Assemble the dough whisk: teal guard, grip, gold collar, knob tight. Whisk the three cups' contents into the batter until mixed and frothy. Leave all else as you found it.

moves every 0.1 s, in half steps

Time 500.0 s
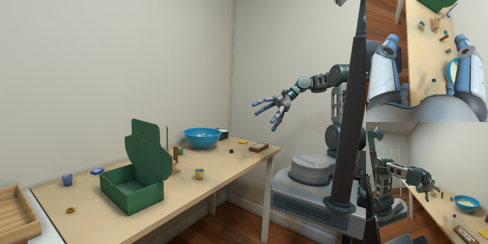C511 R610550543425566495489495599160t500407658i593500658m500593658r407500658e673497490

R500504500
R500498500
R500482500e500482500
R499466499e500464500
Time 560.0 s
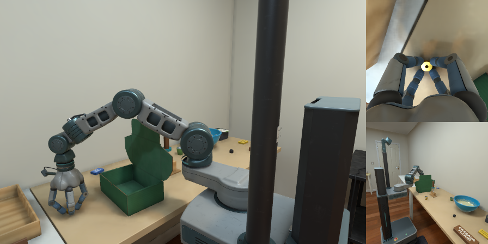C511 R391619437500600500583500556026t500476657i523500658m500521658r477500657e458519441

Rt500504500i495500500m500494500r505500500
Rt500501500i498500499m500498499r501500500
Rt500509496i485500493m500485492r514500493
Rt500518490i472500483m500472482r527500483
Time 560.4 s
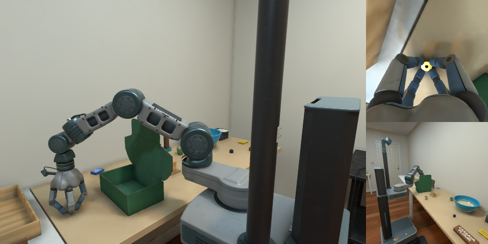C511 R391619437500600500583500556022t500478657i521500658m500519658r480500658e458519441

Rt500524486i464500476m500464475r535500476
Rt500522487
R504500501t500515491i473500481m500472480r526500482
R504486501t500515491i473500481m500472480r526500482
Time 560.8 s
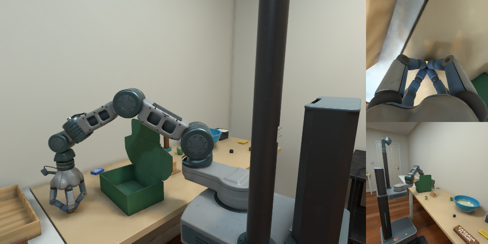C511 R391619438500600500583500556008t500485654i514500655m500512654r487500654e458518441

R504468501
R504452501
R503452503
R501462501
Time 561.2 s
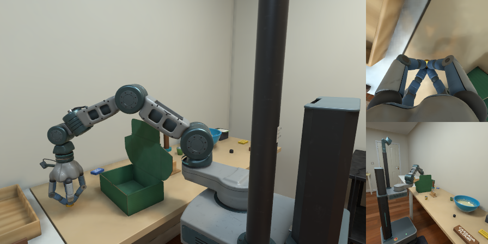C511 R392610437500600500583500556008t500485654i514500655m500512655r487500654e461514441

R503478503
R503492503
hold
hold
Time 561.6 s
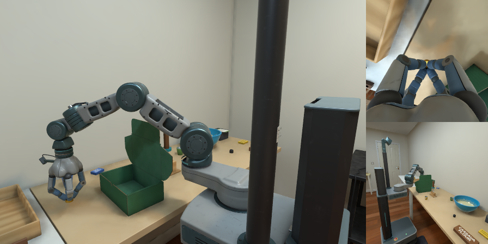C511 R392607437500600500583500556008t500485654i514500655m500512655r487500654e462513441

hold
R518482513
R535458527500502500500
R556432543500506500500
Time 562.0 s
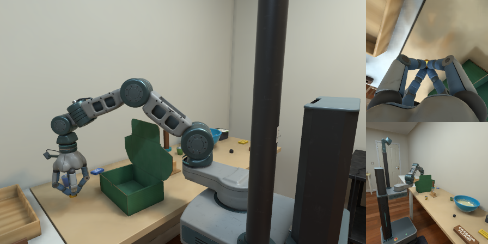C511 R396601441500600500583500555008t500485654i514500655m500512655r487500654e465509442

R566418552500508500500
R573406556500510500500
R576398556499510499500
R576394553500512497500e555468505
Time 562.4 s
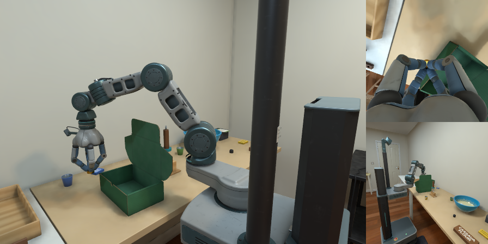C511 R410581451500600500587500549008t500485654i514500655m500512655r487500654e482497448

R576392550500514497500
R574390549499516499500
R574388549499518499500
R572390549500520497500
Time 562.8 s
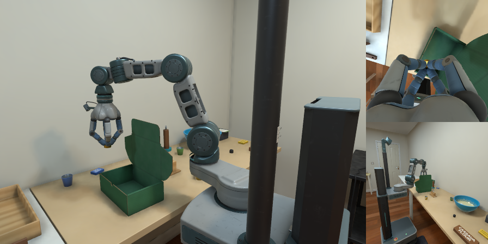C511 R426558461500600500592500538008t500485654i514500655m500512655r487500654e499490452

R569406546501518499500
R557432538500516497500e502488456
R544430543497516497500e481492453
R529450516496506499500e475496453
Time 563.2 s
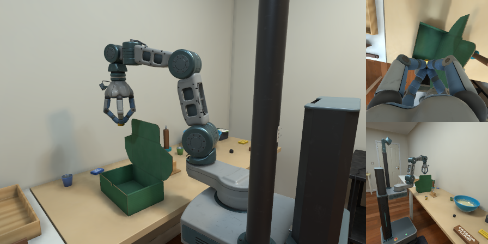C511 R436539470500600502597499524008t500485654i514500655m500512655r487500654e506487448

R532476510499504499500e487498469
R547458532497506500500
R566438558496514502500
R581434571497520500500
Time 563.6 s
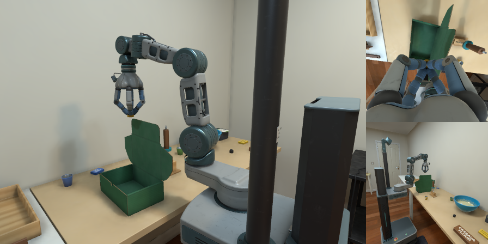C511 R447530476500600501599500516008t500485654i514500655m500512655r487500654e511486446

R592452589499524499500
R594478602499530499500
R590506606499530499500
R585530605500528500500
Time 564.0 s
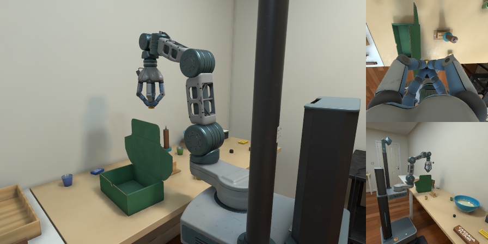C511 R466526496500600500600500496008t500485654i514500655m500512655r487500654e517486452

R578552604500528500500e521500519
R567564599500522497500
R551566584501518499500
R534560564500512500500e527502530
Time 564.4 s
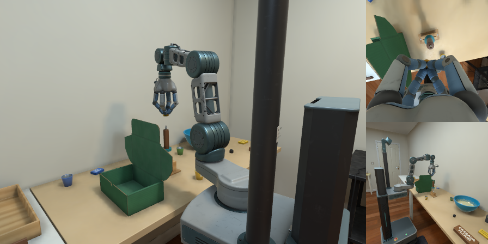C511 R479540514502600501597498477008t500485654i514500655m500512655r487500654e522487459

R501568520499496504500e532500516
R505552513499494504500e514498494
R503522508501498501500e496498480
R503510506e490498478
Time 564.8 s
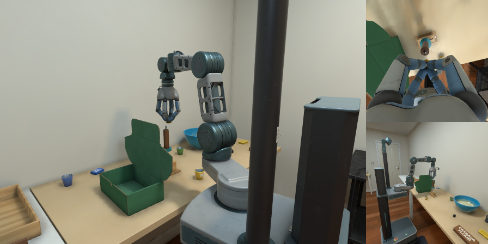C511 R481547518502600501597499474008t500485654i514500655m500512655r487500654e527487464

Re488496475
R490512496
hold
hold
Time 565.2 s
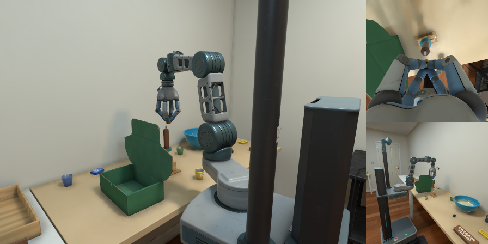C511 R481548517502600501597499476008t500485654i514500655m500512655r487500654e527487464

hold
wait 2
R493510502
hold
R496508502
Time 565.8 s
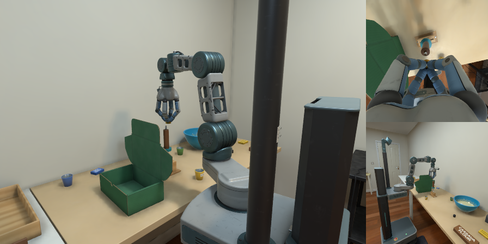C511 R481548517502600501597499476008t500485654i514500655m500512655r487500654e527487464

hold
R496508502499496501500
R493510502
R489512506
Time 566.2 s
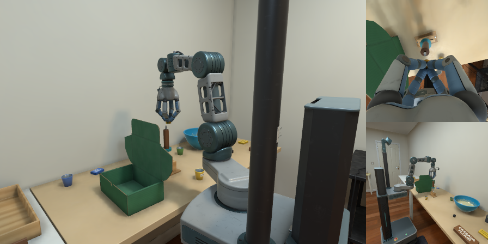C511 R481548518502600501597499476008t500485654i514500655m500512655r487500654e527487464

R484512512
R480514517499496501500
R478516518
R485518513
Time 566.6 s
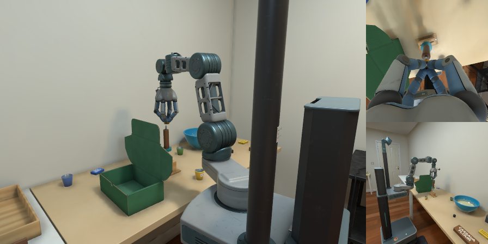C511 R478549520502600501597499476008t500485654i514500655m500512655r487500654e524488467

R493516507499498501500
hold
hold
hold
hold
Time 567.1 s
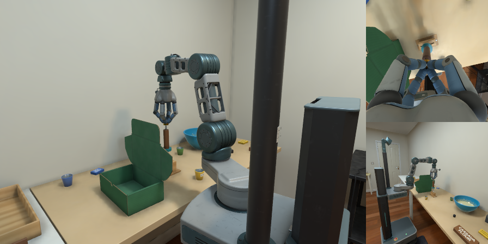C511 R477551521502600501597499476008t500485654i514500655m500512655r487500654e524488468

R499506501499500501500
R499508501
R500508503
R499508501
